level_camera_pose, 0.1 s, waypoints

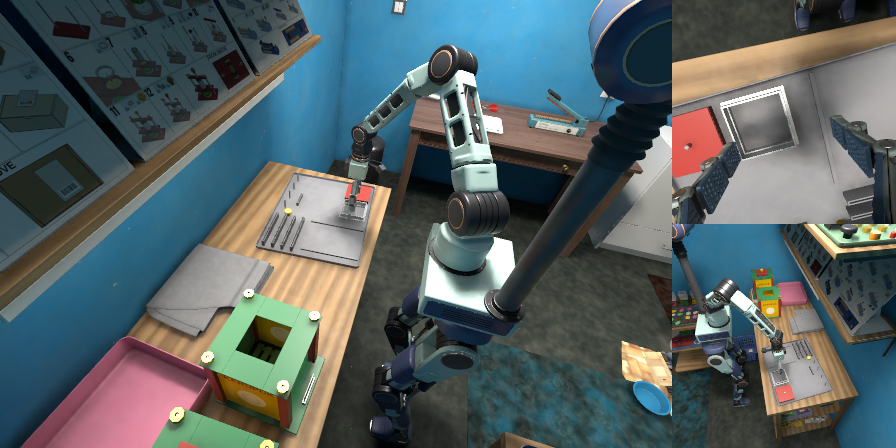R 128 823 1024, -1 100 -2, -21 -2 -98, 109. Base. Camera 928, 5 68 73, 100 -7 0
R532706506499600498479498402109 B500500500

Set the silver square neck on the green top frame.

R534709515500600499478499402108
